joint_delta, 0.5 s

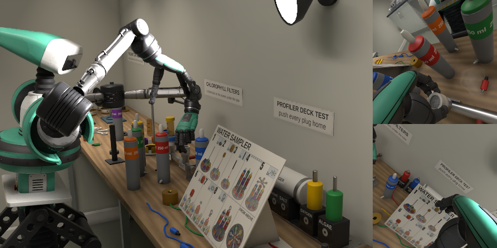R joints 33 110 19 124 110 -86 38, 354 -297 386, 0 0 -100, 100 0 0, 96, tips 15 -12 123, 21 106 124, 4 106 125, -13 107 122, -28 104 102. L joints 95 16 -88 47 119 -99 -107, 554 83 110, 8 4 -100, 77 64 9, 27, tips 25 -27 124, 24 -69 125, 4 -69 125, -10 -43 56, -22 -42 51. Torso joints 251. Base. Camera -139 -1523 623, 39 89 -23, 91 -41 -4

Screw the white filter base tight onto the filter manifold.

L501494498493499492492506t500503500i500496500m500496500r500500500l500500500 B500500500
